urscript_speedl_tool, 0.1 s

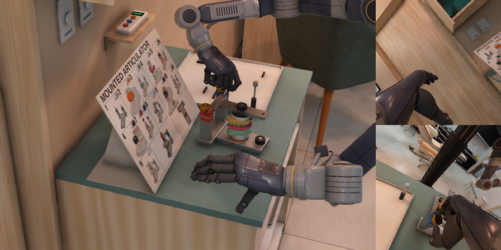R 126 932 1577, 0 100 -1, 85 0 -52, 20, tips 16 22 106, 17 71 108, 7 44 74, -10 40 66, -22 39 60. L 87 775 938, -65 74 17, 72 67 -19, 96, tips 15 12 123, 21 -106 124, 4 -106 125, -13 -107 122, -28 -104 102. Base. Camera 1054, 2 56 83, 100 -3 0

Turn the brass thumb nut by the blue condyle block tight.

speedl(in_tool([0.000, 0.000, 0.000, 0.00, 0.00, 0.00]), a=5) # right
rq_move(204) # right
set_thumb([0.005, 0.025, 0.000]) # right
set_index([0.009, -0.027, 0.001]) # right
set_middle([0.000, 0.000, 0.000]) # right
set_ring([0.000, 0.000, 0.000]) # right
set_little([0.000, 0.000, 0.000]) # right
speedl(in_tool([0.000, 0.000, 0.000, 0.00, 0.00, 0.00]), a=5) # left
rq_move(0) # left
set_thumb([0.000, 0.000, 0.000]) # left
set_index([0.000, 0.000, 0.000]) # left
set_middle([0.000, 0.000, 0.000]) # left
set_ring([0.000, 0.000, 0.000]) # left
set_little([0.000, 0.000, 0.000]) # left
set_base([0.000, 0.000, 0.00])
